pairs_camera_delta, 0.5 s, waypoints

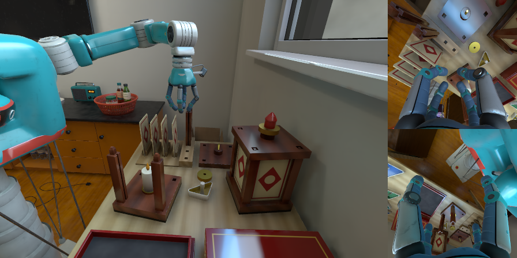R -377 -41 263, -3 90 43, 25 -41 88, 126, tips 0 -73 123, 72 0 123, 0 72 123, -72 0 123. L -39 -71 606, -3 91 42, 99 7 -8, 28, tips 0 21 123, 21 0 123, 0 -21 123, -21 0 123. Base. Camera 427, 2 -90 -43

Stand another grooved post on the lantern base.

R: position x=+0 y=+0 z=+0 | L: position x=+19 y=-34 z=+98 rotation rx=+0.4 ry=-2.5 rz=-1.3 grip=+1 index index_x=+0 index_y=+0 index_z=+0 middle middle_x=+0 middle_y=+0 middle_z=+0 ring ring_x=+0 ring_y=+0 ring_z=+0
